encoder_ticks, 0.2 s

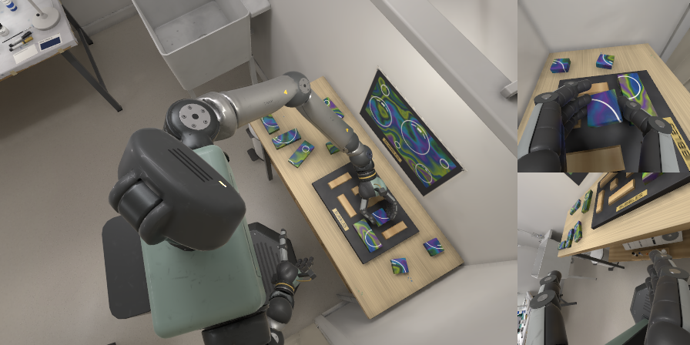R joints -47 16 -10 122 -37 -17 132, 240 -18 104, 44 72 -53, 33 -68 -66, 126, tips 0 -75 145, 23 74 147, 0 74 147, -23 74 147. L joints 62 27 -118 64 5 32 143, 567 5 73, 10 -86 -50, -99 -5 -10, 38, tips 0 30 145, 23 -27 147, 0 -26 146, -23 -30 147. Torso joints 944. Base. Camera 184 -127 1221, 1 34 -94, 96 -27 -9
1509,2226,1937,3440,1625,1856,3546,126,0,-75,145,23,74,147,0,74,147,-23,74,147,2758,2352,708,2773,2104,2413,3673,38,0,30,145,23,-27,147,0,-26,146,-23,-30,147,944,0,0,2048

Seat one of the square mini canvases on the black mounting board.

1509,2226,1937,3441,1625,1856,3546,126,0,-75,145,23,74,147,0,74,147,-23,74,147,2746,2349,709,2763,2110,2414,3664,23,0,25,144,23,-26,147,0,-25,146,-23,-23,146,944,0,0,2048
